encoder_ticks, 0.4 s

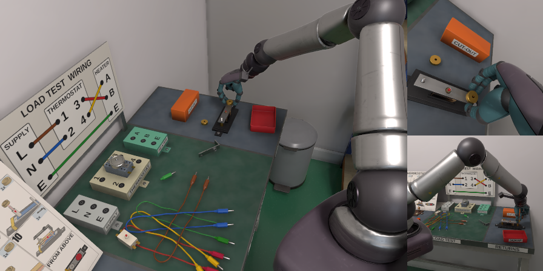R joints 42 55 32 78 5 27 -55, 662 -145 54, 0 0 -100, 91 41 0, 25, tips 15 27 124, 24 67 125, 6 67 125, -10 40 66, -22 39 59. Torso joints 639. Camera -27 422 696, 62 -40 -67, -57 -82 -4
2524,2670,2417,2937,2100,2357,1420,25,15,27,124,24,67,125,6,67,125,-10,40,66,-22,39,59,639

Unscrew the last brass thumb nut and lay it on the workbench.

2524,2670,2417,2937,2099,2357,1419,17,15,31,124,24,63,125,6,63,125,-10,40,66,-21,39,59,639
